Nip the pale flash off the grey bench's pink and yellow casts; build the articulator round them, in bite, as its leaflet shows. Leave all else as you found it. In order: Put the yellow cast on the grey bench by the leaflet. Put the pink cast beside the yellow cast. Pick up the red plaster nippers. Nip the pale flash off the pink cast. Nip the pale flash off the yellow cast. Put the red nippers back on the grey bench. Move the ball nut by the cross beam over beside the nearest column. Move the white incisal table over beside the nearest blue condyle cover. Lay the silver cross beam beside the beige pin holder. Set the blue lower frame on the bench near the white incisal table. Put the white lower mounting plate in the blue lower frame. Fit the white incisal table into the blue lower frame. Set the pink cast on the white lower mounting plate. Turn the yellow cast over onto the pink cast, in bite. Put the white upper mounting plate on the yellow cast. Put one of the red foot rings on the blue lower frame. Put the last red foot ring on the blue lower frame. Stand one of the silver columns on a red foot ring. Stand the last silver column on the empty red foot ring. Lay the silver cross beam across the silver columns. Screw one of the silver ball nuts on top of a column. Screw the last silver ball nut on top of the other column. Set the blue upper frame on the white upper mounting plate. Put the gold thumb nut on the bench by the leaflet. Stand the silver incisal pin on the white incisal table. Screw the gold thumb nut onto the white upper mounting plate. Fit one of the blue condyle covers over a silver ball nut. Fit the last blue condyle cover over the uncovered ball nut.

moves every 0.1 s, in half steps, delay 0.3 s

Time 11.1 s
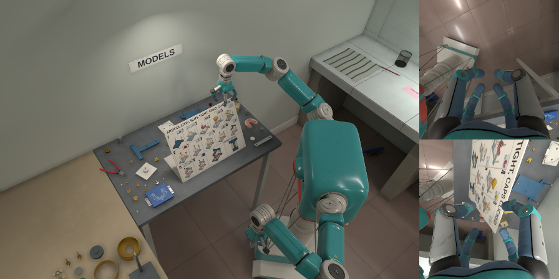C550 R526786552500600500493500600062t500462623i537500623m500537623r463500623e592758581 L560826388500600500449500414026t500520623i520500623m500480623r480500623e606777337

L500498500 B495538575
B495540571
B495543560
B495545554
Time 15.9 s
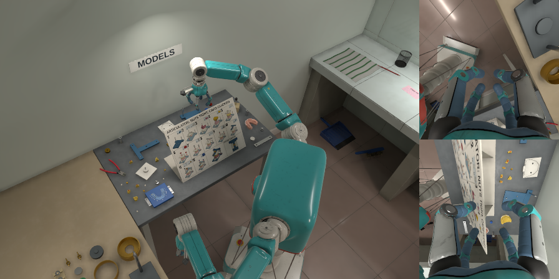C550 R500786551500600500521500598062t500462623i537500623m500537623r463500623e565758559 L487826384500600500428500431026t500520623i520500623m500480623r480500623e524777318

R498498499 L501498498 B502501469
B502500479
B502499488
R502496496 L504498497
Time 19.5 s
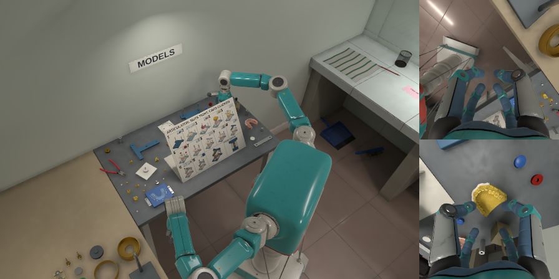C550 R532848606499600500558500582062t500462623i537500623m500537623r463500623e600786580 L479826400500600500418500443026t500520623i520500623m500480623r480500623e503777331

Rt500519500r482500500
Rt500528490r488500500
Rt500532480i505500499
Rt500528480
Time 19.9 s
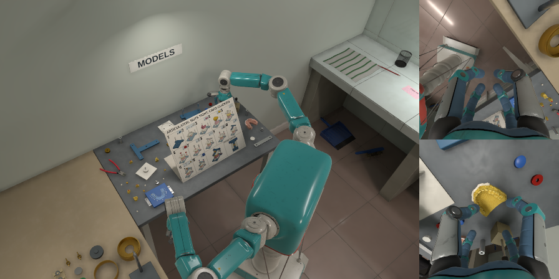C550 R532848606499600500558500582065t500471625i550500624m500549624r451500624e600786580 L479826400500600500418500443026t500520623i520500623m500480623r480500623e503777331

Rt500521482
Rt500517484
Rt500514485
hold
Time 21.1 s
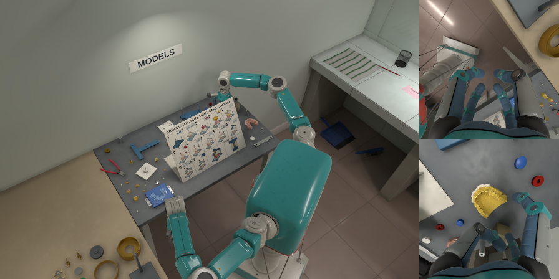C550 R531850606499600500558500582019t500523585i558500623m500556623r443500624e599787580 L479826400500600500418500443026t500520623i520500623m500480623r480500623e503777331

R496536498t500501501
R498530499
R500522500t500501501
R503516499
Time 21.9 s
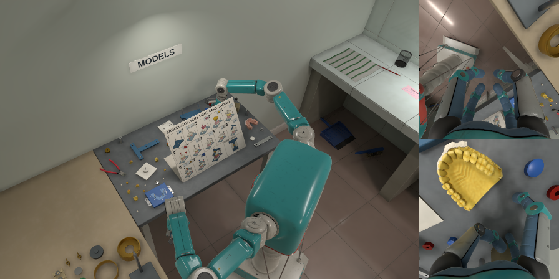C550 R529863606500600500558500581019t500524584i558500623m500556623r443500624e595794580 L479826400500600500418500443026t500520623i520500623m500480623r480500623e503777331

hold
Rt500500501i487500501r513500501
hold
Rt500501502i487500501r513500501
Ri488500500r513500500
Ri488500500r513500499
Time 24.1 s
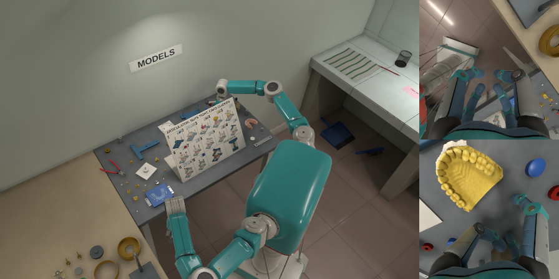C550 R529863606499600500558500581019t500524585i555500624m500556623r445500624e595794580 L479826400500600500418500443026t500520623i520500623m500480623r480500623e503777331

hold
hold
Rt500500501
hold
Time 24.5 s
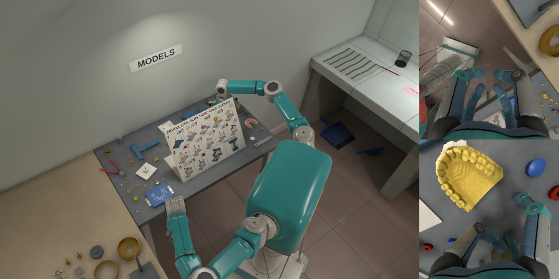C550 R529863606499600500558500581019t500524584i558500623m500556623r442500623e595794580 L479826400500600500418500443026t500520623i520500623m500480623r480500623e503777331

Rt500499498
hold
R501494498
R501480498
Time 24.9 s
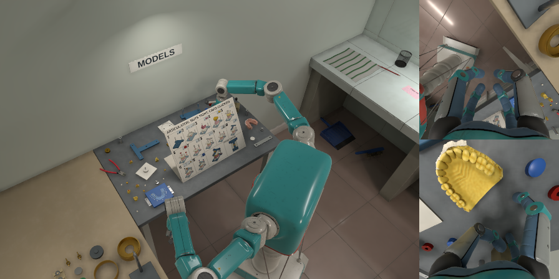C550 R529863606499600500558500581019t500524585i558500623m500556623r442500623e595794580 L479826400500600500418500443026t500520623i520500623m500480623r480500623e503777331

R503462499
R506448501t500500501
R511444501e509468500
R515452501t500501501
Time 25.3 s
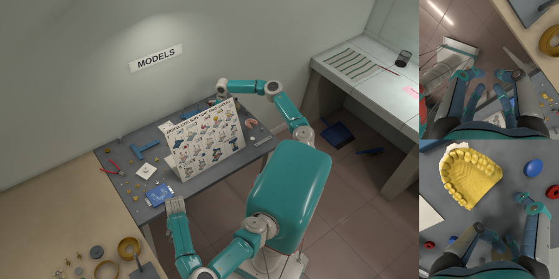C550 R529861606500600500558500581020t500523582i558500623m500556623r442500623e595793580 L479826400500600500418500443026t500520623i520500623m500480623r480500623e503777331

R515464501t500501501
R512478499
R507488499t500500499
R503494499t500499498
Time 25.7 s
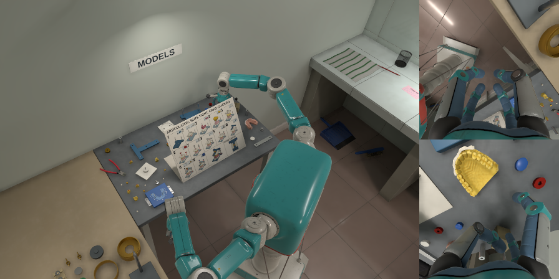C550 R531850606499600500558500581019t500523584i558500623m500556623r442500623e598787580 L479826400500600500418500443026t500520623i520500623m500480623r480500623e503777331

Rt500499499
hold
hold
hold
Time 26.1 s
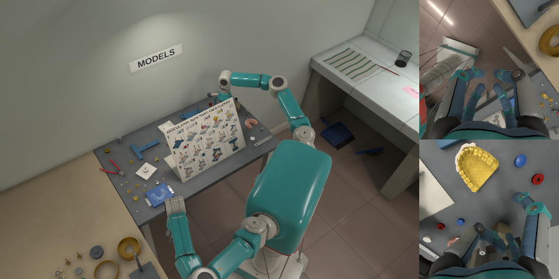C550 R532849606500600500558500581020t500523582i558500623m500556623r442500623e600786580 L479826400500600500418500443026t500520623i520500623m500480623r480500623e503777331

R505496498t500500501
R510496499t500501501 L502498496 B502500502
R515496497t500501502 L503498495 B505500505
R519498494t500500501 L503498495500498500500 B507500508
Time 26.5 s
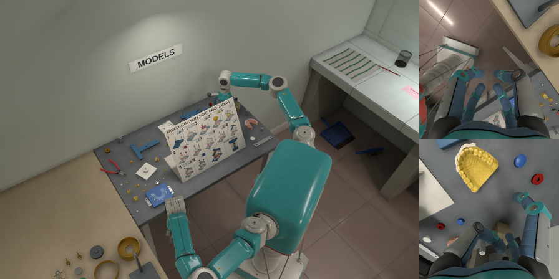C550 R532849606500600500558500581020t500523583i558500623m500556623r442500623e600786580 L479826400500600500418500443026t500520623i520500623m500480623r480500623e503777331

R524498493501502498500t500500499 L505498491 B509500510
R534496491t500499498 L507496488500498500500 B511501511
R541496492500502500500 L504496488500498500500 B513501512
R547498493500504500500 L502498492 B514502512
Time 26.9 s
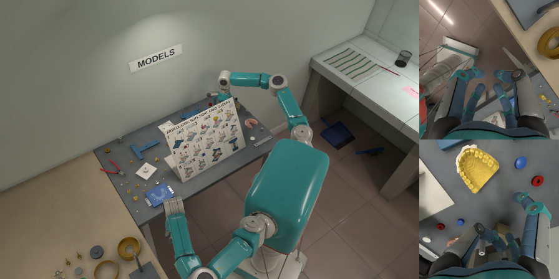C550 R531849606500600500557500582019t500523584i558500623m500556623r442500623e600785582 L478826399500600500419500441026t500520623i520500623m500480623r480500623e503777331

R553498494500506500500 B515502512
R557496495500506500500 L502498496 B515503511
R559496496500506500500t500501501 L498498499 B515504510
R559498496498506499500 B515504508
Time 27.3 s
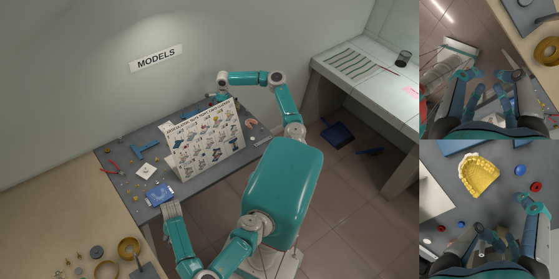C550 R528849605500600501556500583020t500522582i558500623m500556623r442500623e599784587 L476826395500600500423500437026t500520623i520500623m500480623r480500623e505776329

R558498497498506499500t500501502 L497496501 B514505505
R556498498500506500500t500500501 L497496505500502500500 B512505504
R549496497t500499499 L499496502 B511506504
R539496496500504500500t500499498 L500498500 B509506504
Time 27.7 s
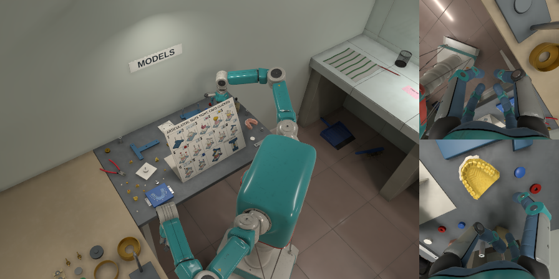C550 R528849605500600500556500583019t500523584i558500623m500556623r442500623e599782592 L472826393500600500425500433026t500520623i520500623m500480623r480500623e505776328

R526498498 B507506502
R521498500500502500500 L499498502 B505507501
L499496502
R504496500t500500501 L500496500500502500500
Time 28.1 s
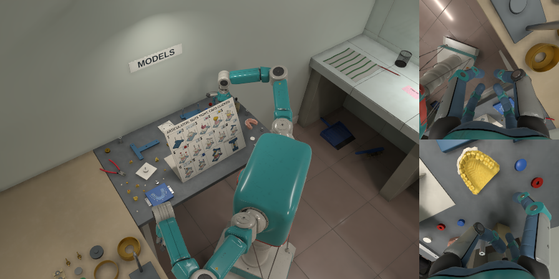C550 R531848606500600500557500582020t500523583i558500623m500556623r442500623e602781595 L469826394500600500426500433026t500520623i520500623m500480623r480500623e503777329

R503496499
Rt500501501
Rt500501501
Rt500501502
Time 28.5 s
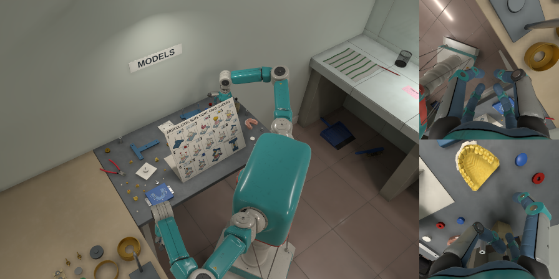C550 R533848606500600500558500582020t500523583i558500623m500556623r442500623e603781595 L468826394500600500425500433026t500520623i520500623m500480623r480500623e502777330

Rt500500501
Rt500499498
hold
hold
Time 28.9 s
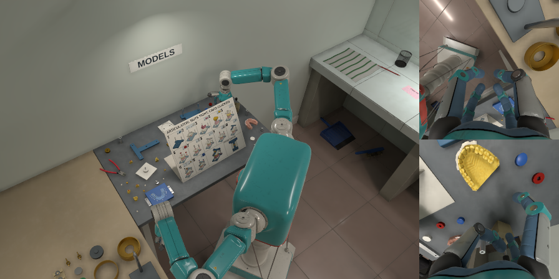C550 R533848606500600500558500582019t500524585i558500623m500556623r442500623e603781595 L468826394500600500425500433026t500520623i520500623m500480623r480500623e502777330

R483498489 B500500500
R466498479
R453496473t500500501
R447498472
R454500475t500501501
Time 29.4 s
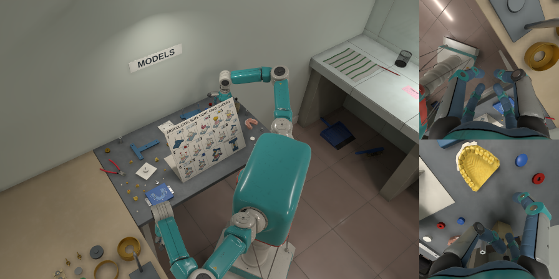C550 R532849605500600500558500581020t500523582i558500623m500556623r442500623e602781595 L468826394500600500425500433026t500520623i520500623m500480623r480500623e502777330

R467498480t500501501
R482496488
R489496494t500500499
Rt500499498
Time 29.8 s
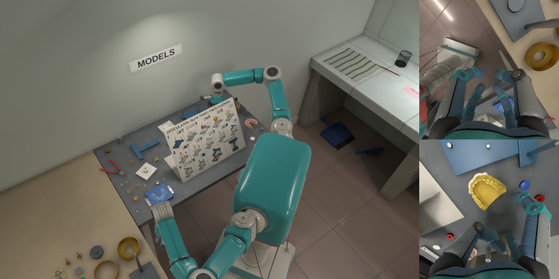C550 R521849599500600500558500582020t500523583i558500623m500556623r442500623e593782595 L468826394500600500425500433026t500520623i520500623m500480623r480500623e502777330

Rt500499499
hold
hold
R501498498
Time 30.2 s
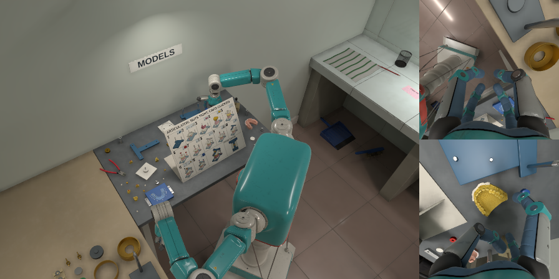C550 R518849598500600500558500582020t500523582i558500623m500556623r442500623e590782595 L468826394500600500425500433026t500520623i520500623m500480623r480500623e502777330

Rt500501501
hold
Rt500501502
R500500500t500500501
R496508500500498500500t500499499
R491518500t500499498
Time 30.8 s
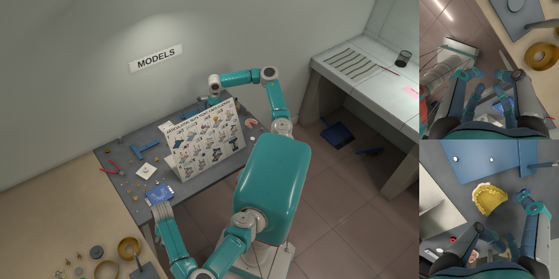C550 R518849598500600500558500582019t500523584i558500623m500556623r442500623e590782595 L468826394500600500425500433026t500520623i520500623m500480623r480500623e502777330

R488526498
R488532498
R489534499
R494534499
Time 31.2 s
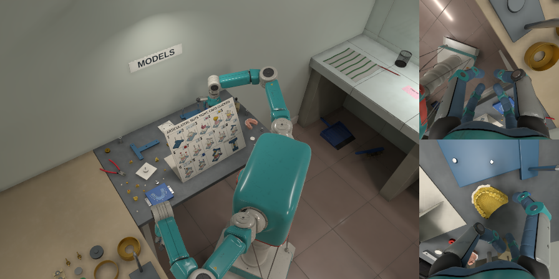C550 R517851598500600500557500582020t500523583i558500623m500556623r442500623e588783595 L468826394500600500425500433026t500520623i520500623m500480623r480500623e502777330

R498530499t500500501
R500524500t500501501
R501516498t500501502
R503508499
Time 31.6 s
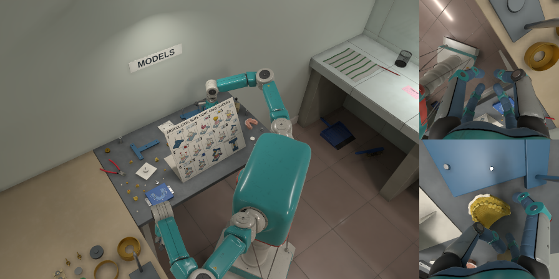C550 R514859597500600500557500582020t500523583i558500623m500556623r442500623e585787595 L468826394500600500425500433026t500520623i520500623m500480623r480500623e502777330

Rt500500499
R500498500t500499498
R500498500
hold
